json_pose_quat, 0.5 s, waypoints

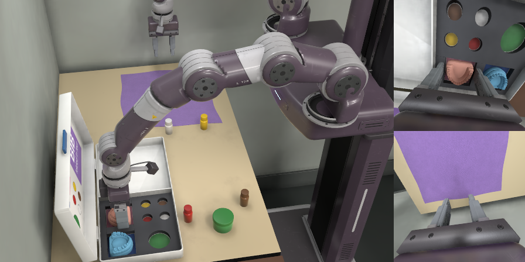R 397 -399 111, 1 0 -100, 100 -2 1, 44. L 578 199 28, 0 0 -100, 0 100 0, 71. Base. Camera 530 1082 1088, -12 -73 -67, -99 16 0
{"right": {"position": [0.397, -0.399, 0.111], "rotation": [0.004, 0.715, 0.699, 0.001], "gripper": 0.044}, "left": {"position": [0.578, 0.199, 0.028], "rotation": [0.001, 0.000, 1.000, 0.002], "gripper": 0.071}, "base": [0.000, 0.000, 0.000]}

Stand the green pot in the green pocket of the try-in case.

{"left": {"position": [0.574, 0.200, 0.064], "rotation": [0.002, 0.000, 1.000, 0.002]}}
